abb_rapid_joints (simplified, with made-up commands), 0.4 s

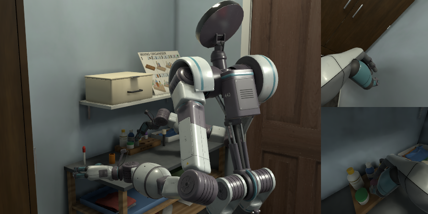R joints 52 15 -51 100 3 -68 96, 752 123 88, 27 58 -77, 91 -42 0, 13, tips 21 36 153, 23 81 155, 9 56 78. L joints -27 15 22 126 -62 -52 172, 332 614 98, 91 38 -18, 37 -93 -9, 22, tips 21 -37 154, 30 -80 155, 6 -79 155. Torso joints 511. Base. Camera -1296 1068 718, 86 -47 -19, -48 -88 0
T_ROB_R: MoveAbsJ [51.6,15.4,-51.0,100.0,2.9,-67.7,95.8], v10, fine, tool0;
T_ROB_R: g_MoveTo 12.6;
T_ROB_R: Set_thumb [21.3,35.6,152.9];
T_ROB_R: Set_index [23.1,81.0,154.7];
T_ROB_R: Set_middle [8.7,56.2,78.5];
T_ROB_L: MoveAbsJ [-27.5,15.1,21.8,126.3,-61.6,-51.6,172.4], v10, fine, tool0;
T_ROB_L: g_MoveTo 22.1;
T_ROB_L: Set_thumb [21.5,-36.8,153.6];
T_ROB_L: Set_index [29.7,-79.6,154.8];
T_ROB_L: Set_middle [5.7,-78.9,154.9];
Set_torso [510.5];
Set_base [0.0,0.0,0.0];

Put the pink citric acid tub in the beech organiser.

T_ROB_R: MoveAbsJ [51.1,15.4,-51.1,99.5,2.4,-67.0,95.8], v20, fine, tool0;
T_ROB_R: g_MoveTo 0.0;
T_ROB_R: Set_thumb [22.3,44.2,151.0];
T_ROB_R: Set_index [24.4,71.5,152.5];
T_ROB_R: Set_middle [8.8,56.2,78.4];
T_ROB_L: g_MoveTo 22.2;
T_ROB_L: Set_thumb [21.5,-36.7,153.7];
T_ROB_L: Set_index [29.7,-79.4,154.9];
T_ROB_L: Set_middle [5.7,-78.1,154.6];
